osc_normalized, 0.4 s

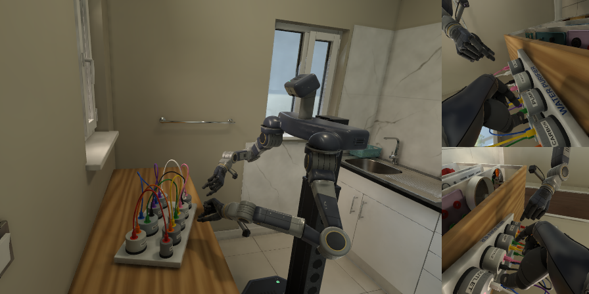R 448 -138 964, 80 3 -60, -4 100 1, 47, tips 15 5 124, 15 90 126, 6 44 74, -10 40 66, -21 39 60. L 518 68 938, 85 -27 -45, 31 95 0, 3, tips 15 -33 124, 16 -60 125, 6 -43 74, -10 -40 66, -22 -39 59. Base. Camera 721 983 1504, -28 -93 -26, -96 27 6

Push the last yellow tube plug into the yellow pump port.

[0.020, 0.006, -0.399, -0.013, 0.173, -0.072, 0.52, 0.000, 0.077, 0.000, 0.000, -0.081, -0.001, 0.000, 0.000, 0.000, 0.000, 0.000, 0.000, 0.000, 0.000, 0.000, 0.110, 0.365, -0.251, 0.086, 0.378, 0.154, 1.00, -0.004, 0.001, 0.005, -0.004, 0.014, 0.004, 0.003, 0.002, -0.002, 0.002, 0.000, 0.004, 0.000, 0.000, 0.006, 0.000, 0.000, 0.000]
